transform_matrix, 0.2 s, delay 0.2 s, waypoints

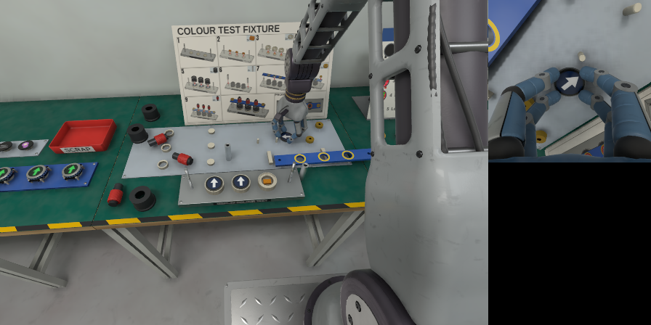R 845 -1 16, 0 0 -100, 67 74 0, 26, tips 18 -20 147, 18 21 147, -18 20 147, -18 -21 147. Base. Head -4 51. Camera 298 185 546, 63 -4 -78, -7 -100 0
matrix: -0.739 0.673 0.004 0.845 0.673 0.739 -0.001 -0.001 -0.004 0.002 -1.000 0.016; gripper: 0.026; thumb: 0.018 -0.020 0.147; index: 0.018 0.021 0.147; middle: -0.018 0.020 0.147; ring: -0.018 -0.021 0.147
base: 0.000 0.000 0.000
head: -0.066 0.887

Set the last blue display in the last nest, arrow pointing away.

gripper: 0.006; thumb: 0.019 -0.008 0.144; index: 0.018 0.006 0.142; middle: -0.018 0.004 0.142; ring: -0.018 -0.006 0.142
